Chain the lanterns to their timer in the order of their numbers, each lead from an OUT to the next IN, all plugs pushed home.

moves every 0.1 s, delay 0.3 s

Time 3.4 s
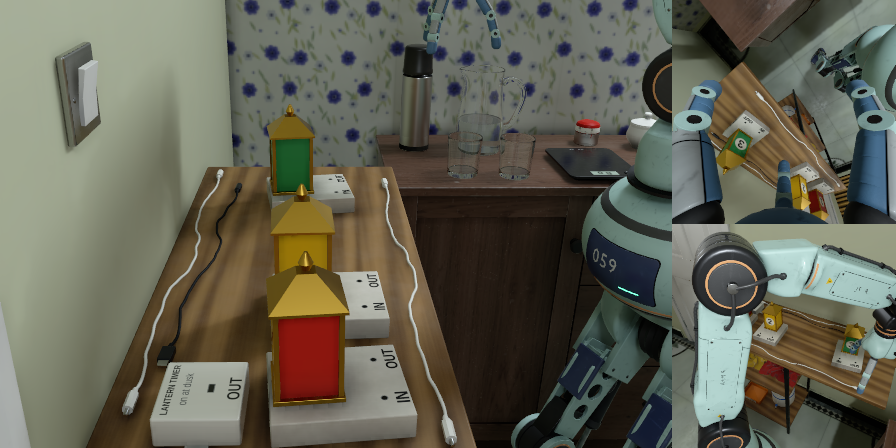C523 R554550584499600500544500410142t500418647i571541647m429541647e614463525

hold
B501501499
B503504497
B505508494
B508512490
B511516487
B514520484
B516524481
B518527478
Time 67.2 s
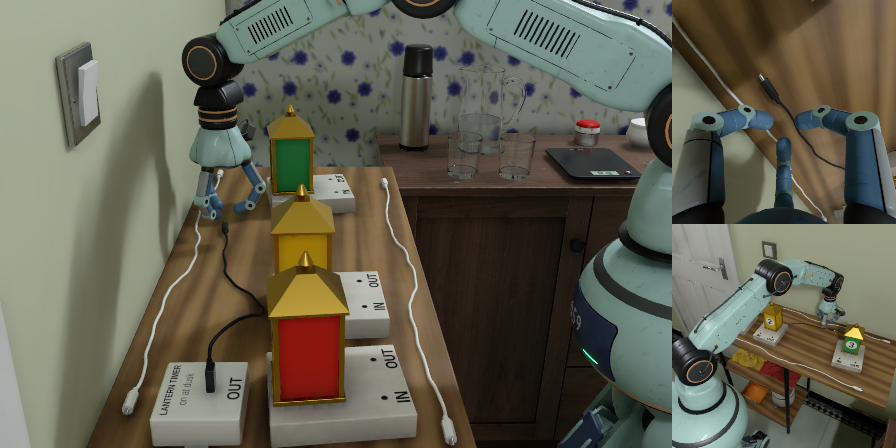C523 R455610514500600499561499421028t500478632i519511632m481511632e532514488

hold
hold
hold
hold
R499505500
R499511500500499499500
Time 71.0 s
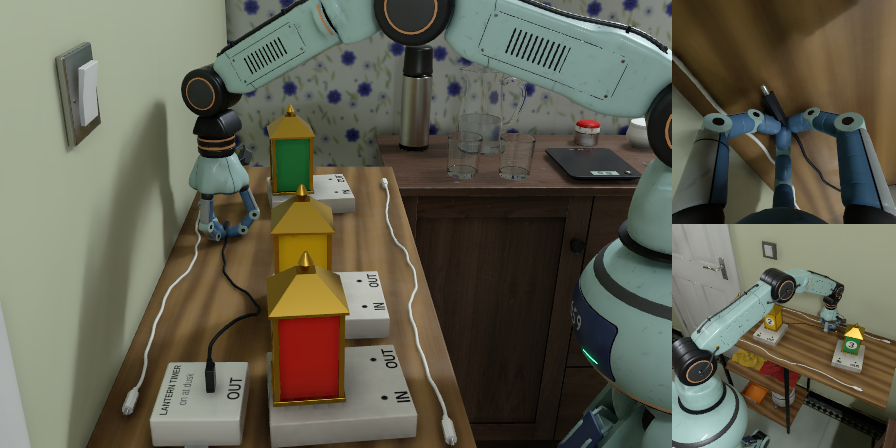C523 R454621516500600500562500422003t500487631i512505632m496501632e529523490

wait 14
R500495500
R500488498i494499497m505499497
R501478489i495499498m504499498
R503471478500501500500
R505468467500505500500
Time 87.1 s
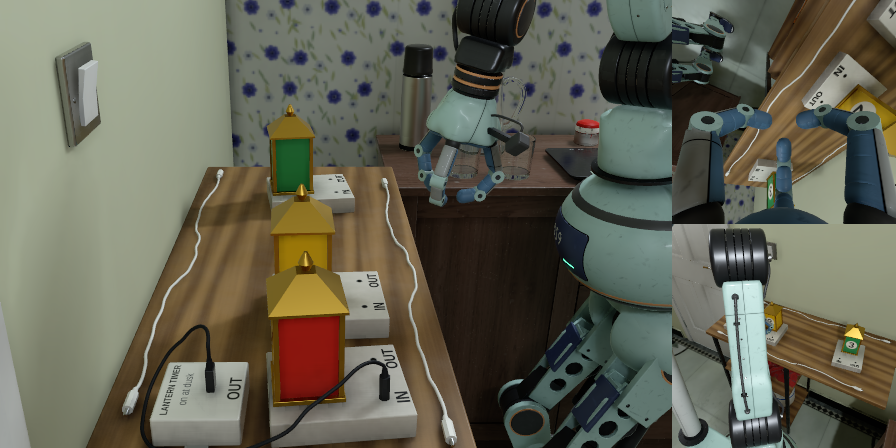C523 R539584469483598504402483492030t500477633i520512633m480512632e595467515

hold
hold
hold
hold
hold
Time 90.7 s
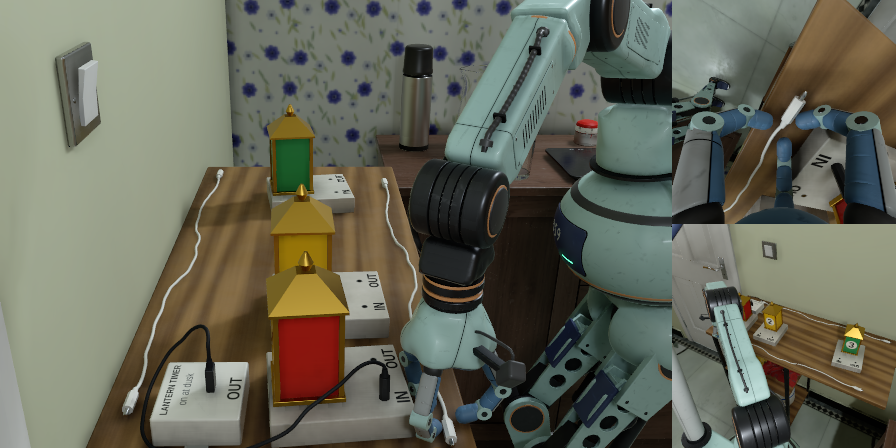C523 R532621400500600499400500499028t500478632i519511632m481511632e574522467

R500500500
Rt500504500i496497500
Rt500503500i496497500m504498500
Rt500503500i496498500m504498500
Rt500503500i496498500m504498500
Rt500504500i496498500m504498500
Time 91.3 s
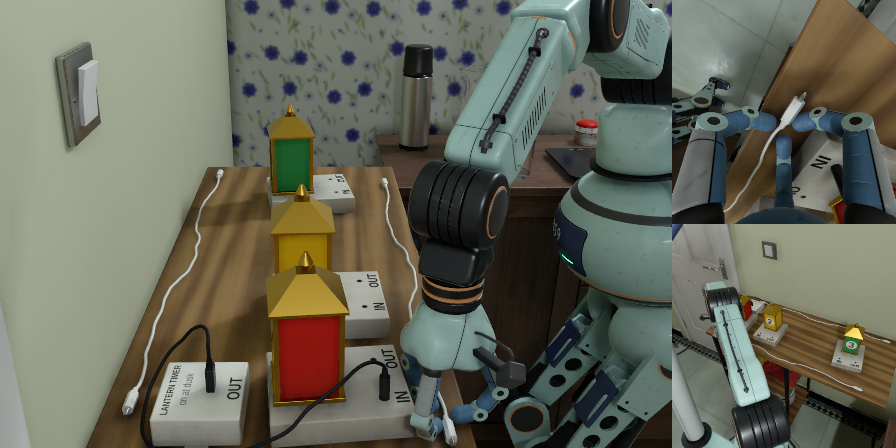C523 R532621400500600499400500499019t500482632i515509632m485509632e574523467

Rt500504500i496498500m504498500
Rt500499500i501500500m504498500
Rm504497500
Rm504497500
Rm504497500
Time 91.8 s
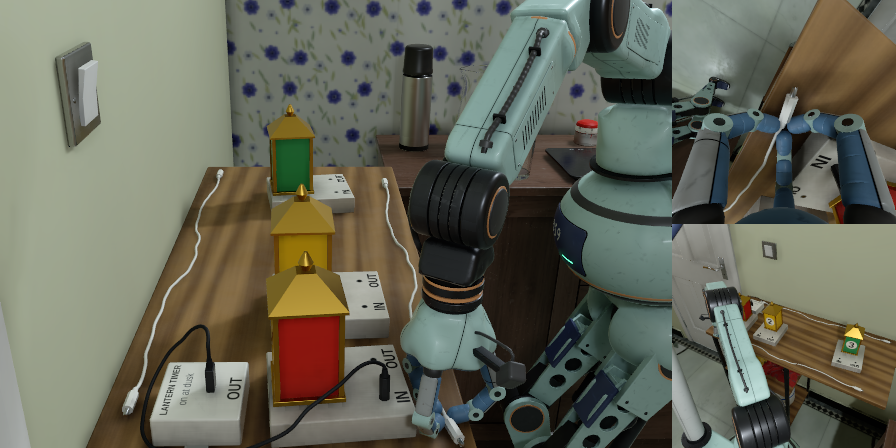C523 R532621400500600500400500499008t500487633i510507633m490506633e574523467

Rm504498500
Rm504498500
Rm504498500
Rt500502499i498499499m501499498
Rt500504498i495497497m503498496
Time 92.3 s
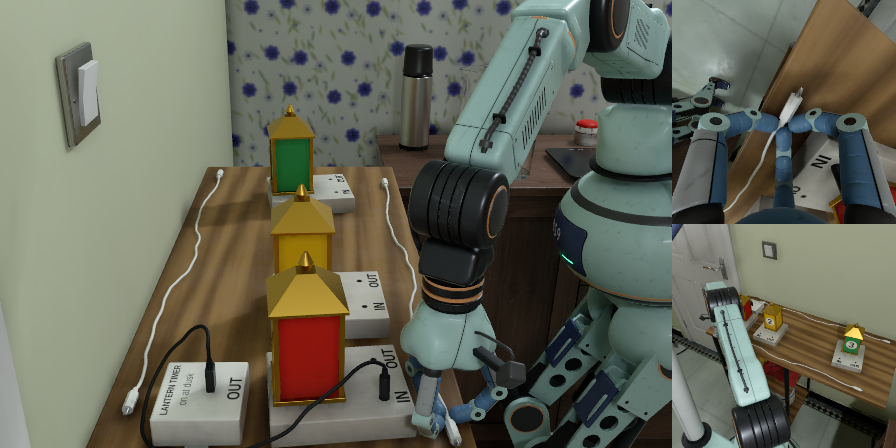C523 R532621400500600500400500499007t500484632i512507632m496502633e574523467

Rm504498496
Ri497498498m503498498
Rt500502500i499499500m502499499
hold
hold
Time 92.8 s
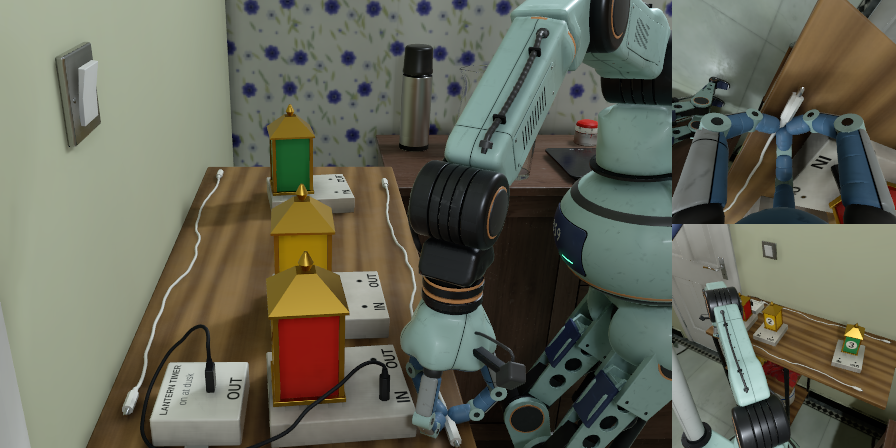C523 R532621400500600500400500499003t500486632i510506631m497502632e574523467

R500494500
R500488501i498499499
R500480502500495500500m503498498
R499475504500488499500t500502499
R494474506500474499500
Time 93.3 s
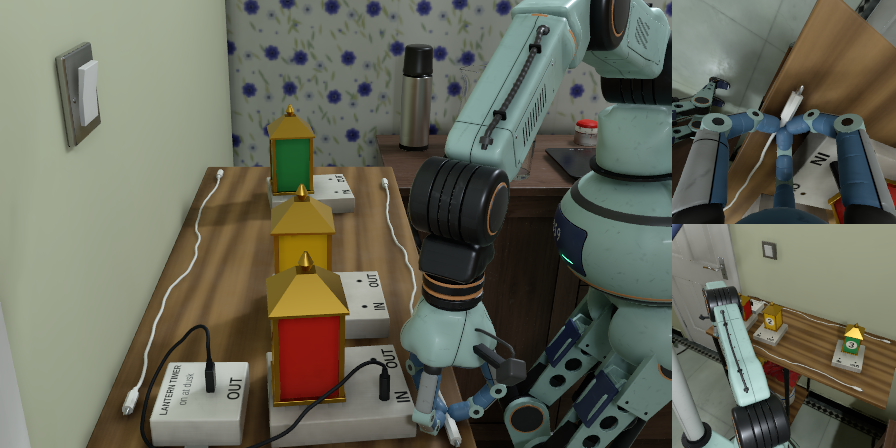C523 R532619400500600500400500499003t500486632i510506632m497502632e574522467

R489477509500461501500
R487481510500456505500
R487484510499456510500t500503498i497498498m503497497
R486487510499456517500m504497497
R486489510499458522500t500503499
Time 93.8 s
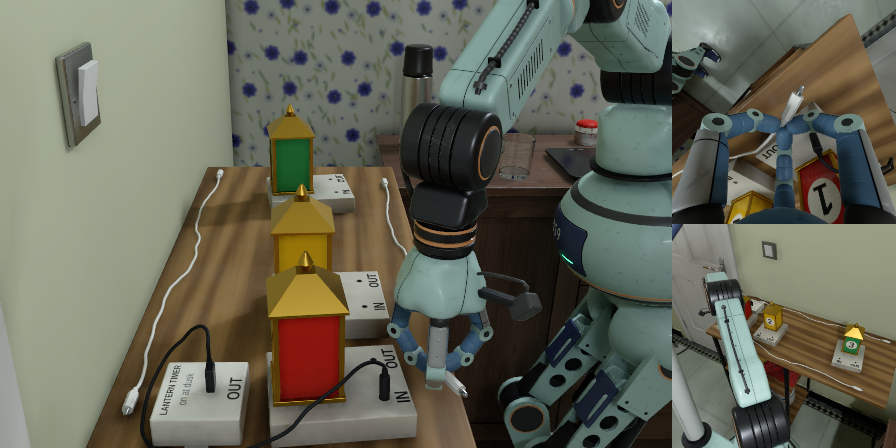C523 R528607403499600499410499455003t500486632i510506632m497502632e574515471

R486491509501460526500t500502499i498499499m503498498
R487493508504465528500t500503499i498498499
R489495506505471528500t500503498i497498498m504497497
R490496505504478525500t500504498m505497496
R490497506504482523500i495497497m506496496
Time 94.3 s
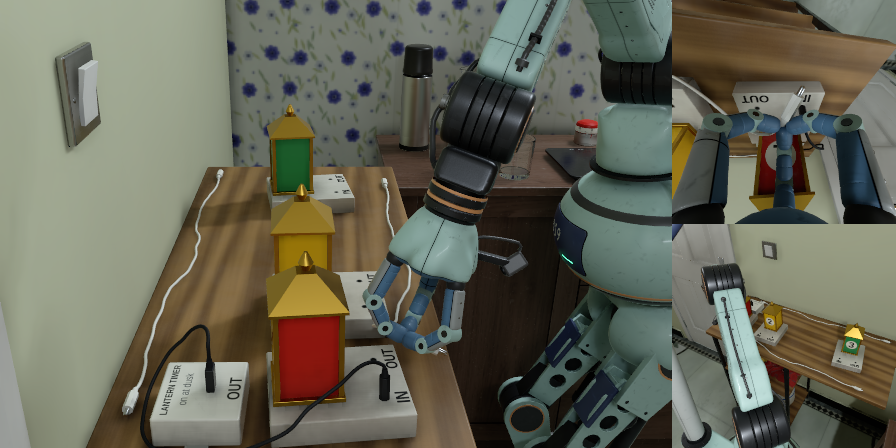C523 R519601408465593487474477406003t500487632i510506632m497502632e579499479

R490499507503486523500t500503498i497498498m504497497
R490500507501491524500t500503499i498498499
R490500506499494524500m503498498
R488503505497496520500m504497497
R487508505496498515500
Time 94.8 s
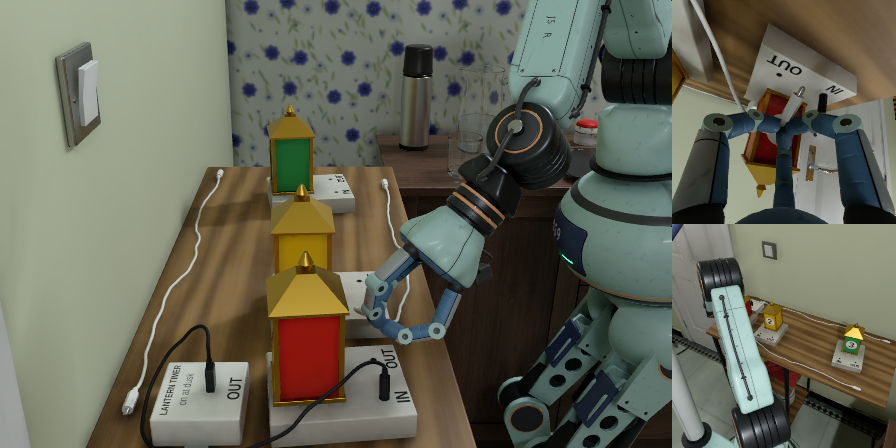C523 R513599412434571476518484403002t500487632i509506632m497502633e582493482

R491506503496499509500m504497497
R497502501498500504500
hold
R500500500
hold
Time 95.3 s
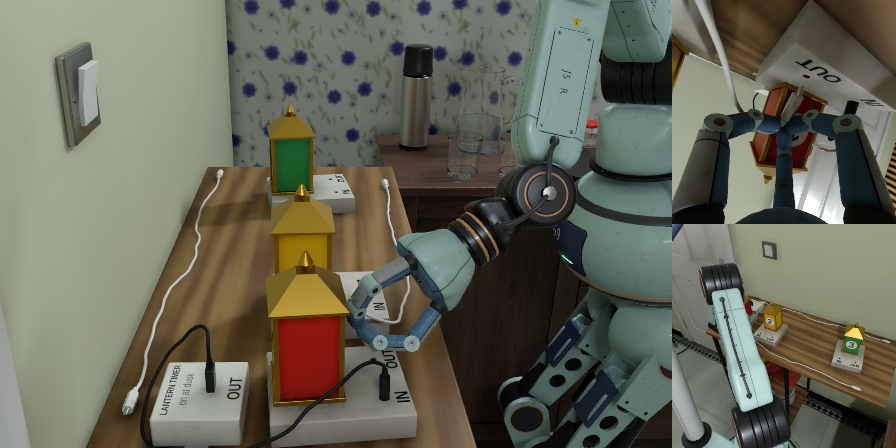C523 R507600414418549469527485405002t500487633i510506632m497502633e580498478

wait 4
R502502501499500500500
R503503502498501500500
R502504501498501500500
R500504500
R499504499499500499500
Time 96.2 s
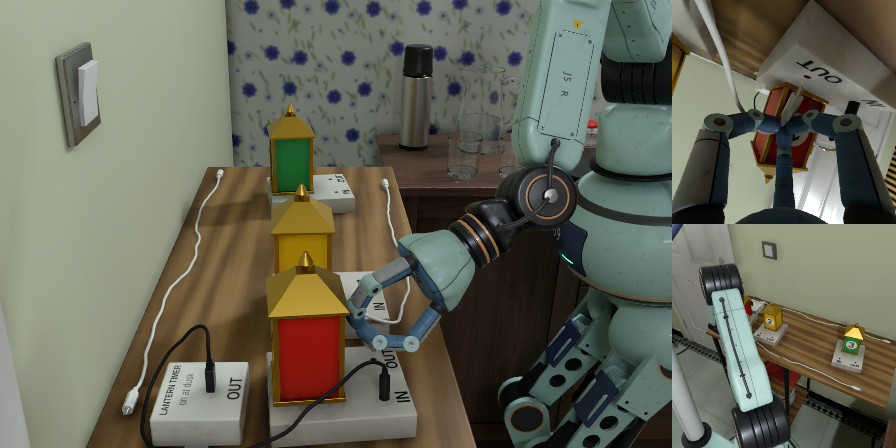C523 R507600415418548469527485405002t500487633i510506632m497502633e580499478

R498504499
R499504500500500500500
R500503500501500500500
R502502500503498496500
R503501501506496492500
